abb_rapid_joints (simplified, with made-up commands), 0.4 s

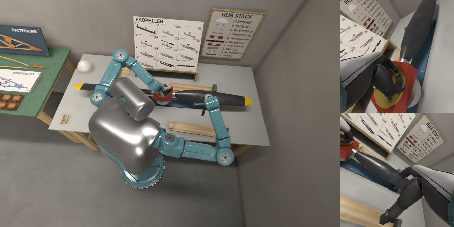R joints 77 69 -38 126 79 -90 35, 450 -289 294, 0 0 -100, 97 26 0, 96, tips 15 -22 118, 21 115 118, 4 117 120. L joints 114 20 -106 120 59 -77 100, 454 16 169, -1 0 -100, -99 13 0, 8, tips 18 -31 106, 18 -63 108, 6 -43 74. Torso joints 274. Base. Camera -155 -367 1199, 42 23 -88, 55 -83 4
T_ROB_R: MoveAbsJ [76.6,69.0,-38.1,126.0,79.1,-90.1,35.5], v10, fine, tool0;
T_ROB_R: g_MoveTo 96.0;
T_ROB_R: Set_thumb [14.8,-22.4,117.9];
T_ROB_R: Set_index [21.0,115.5,118.4];
T_ROB_R: Set_middle [4.1,116.7,119.6];
T_ROB_L: MoveAbsJ [113.8,19.5,-106.2,120.2,59.0,-76.6,100.3], v10, fine, tool0;
T_ROB_L: g_MoveTo 7.6;
T_ROB_L: Set_thumb [17.7,-30.7,106.2];
T_ROB_L: Set_index [17.6,-63.3,108.0];
T_ROB_L: Set_middle [6.3,-43.4,74.2];
Set_torso [273.5];
Set_base [0.0,0.0,0.0];

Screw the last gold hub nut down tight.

T_ROB_R: MoveAbsJ [76.4,69.0,-38.2,126.1,78.9,-89.9,35.5], v10, fine, tool0;
T_ROB_R: Set_thumb [14.9,-22.6,117.8];
T_ROB_L: MoveAbsJ [111.9,2.0,-104.3,101.3,78.5,-103.8,142.3], v200, fine, tool0;
T_ROB_L: g_MoveTo 7.8;
T_ROB_L: Set_thumb [17.7,-30.7,106.0];
T_ROB_L: Set_index [18.2,-62.7,107.3];
T_ROB_L: Set_middle [6.3,-43.4,74.3];
Set_torso [274.8];
Set_base [-0.2,0.0,0.0];
